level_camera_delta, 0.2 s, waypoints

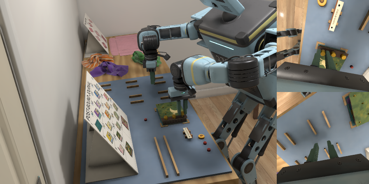R 16 659 1460, 0 100 0, -11 0 -99, 29. L 133 700 1182, -1 100 -1, -98 -1 -18, 16. Base. Camera 763, -4 44 90, 100 9 0

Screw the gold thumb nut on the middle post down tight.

R500500499501500500500 L500504500500502500493 B500500500
